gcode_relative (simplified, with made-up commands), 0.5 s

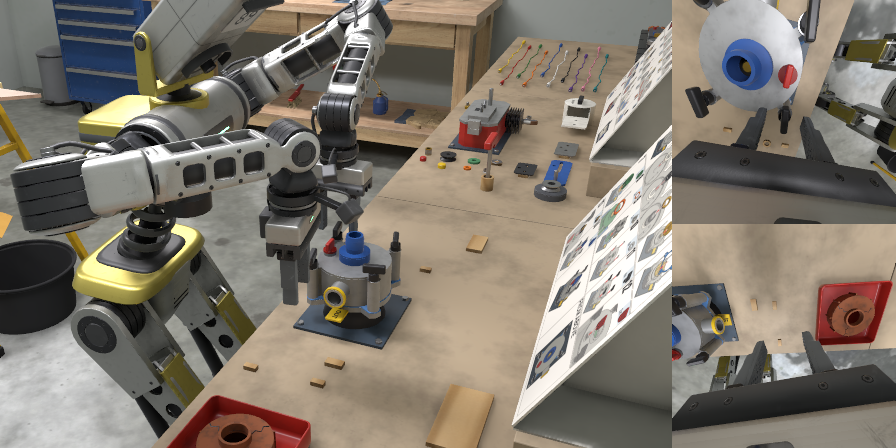R 354 -278 191, 0 0 -100, 7 -100 0, 50. L 327 11 144, 0 0 -100, -99 10 0, 48. Base. Camera 665 -1103 728, -26 85 -45, 96 29 0

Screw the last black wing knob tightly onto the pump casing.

T2 G91 G1 X0.0 Y0.3 Z-0.1 A0.0 B0.0 C0.0 S7.8
